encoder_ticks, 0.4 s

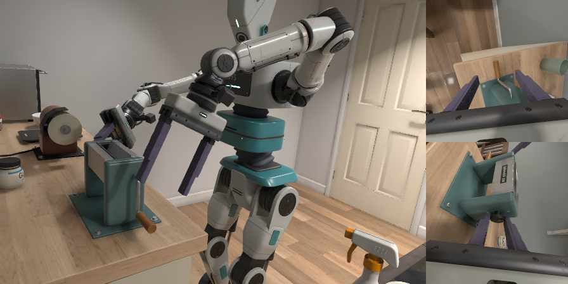R joints 72 16 -83 76 -143 19 -33, 671 125 1013, 64 71 -31, 44 0 90, 35. L joints -45 138 24 80 -57 45 -75, 620 403 1030, 42 0 -91, 91 0 42, 92. Torso joints 380. Camera 892 920 1266, -58 -78 -25, -81 58 8
2867,2228,1098,2914,418,2264,1674,35,1538,3614,2323,2961,1395,2560,1193,92,380

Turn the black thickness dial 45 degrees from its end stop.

3023,2204,939,2852,858,2257,1542,0,1538,3614,2323,2961,1395,2560,1192,92,380
